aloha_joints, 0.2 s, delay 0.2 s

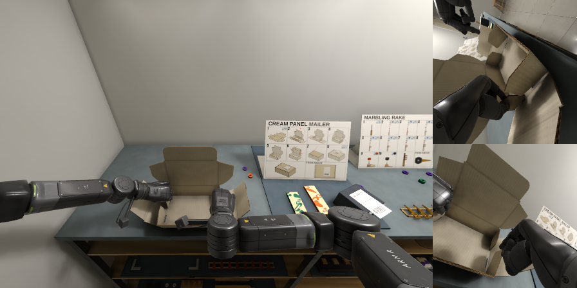R joints 59 20 -90 116 0 -98 96, 438 0 127, 38 4 -93, 92 -10 37, 0, tips 21 44 80, 17 48 125, 6 44 74, -10 40 66, -22 39 60. L joints 87 49 -125 88 -29 11 63, 534 214 51, 56 0 -83, -2 100 -1, 0, tips 13 -42 123, 17 -53 125, 6 -45 63, -10 -43 56, -22 -41 51. Torso joints 382. Base. Head 0 35. Camera 77 1 652, 82 0 -57, 0 -100 0
[1.525, 0.848, -2.177, 1.535, -0.513, 0.186, 1.096, 0.00, 0.013, -0.042, 0.123, 0.017, -0.053, 0.125, 0.006, -0.045, 0.063, -0.010, -0.043, 0.056, -0.022, -0.041, 0.051, 1.022, 0.350, -1.562, 2.031, -0.003, -1.704, 1.668, 0.00, 0.021, 0.044, 0.080, 0.017, 0.048, 0.125, 0.006, 0.044, 0.074, -0.010, 0.040, 0.066, -0.022, 0.039, 0.060, 0.382, 0.000, 0.000, 0.000, 0.001, 0.609]

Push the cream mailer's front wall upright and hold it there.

[1.499, 0.836, -2.168, 1.509, -0.512, 0.198, 1.087, 0.00, 0.020, -0.078, 0.101, 0.025, -0.017, 0.102, 0.006, -0.045, 0.062, -0.010, -0.044, 0.056, -0.021, -0.041, 0.052, 1.024, 0.344, -1.560, 2.014, 0.002, -1.693, 1.662, 0.00, 0.021, 0.044, 0.080, 0.017, 0.048, 0.125, 0.006, 0.043, 0.075, -0.010, 0.040, 0.066, -0.022, 0.039, 0.060, 0.382, 0.000, 0.000, 0.000, 0.000, 0.609]
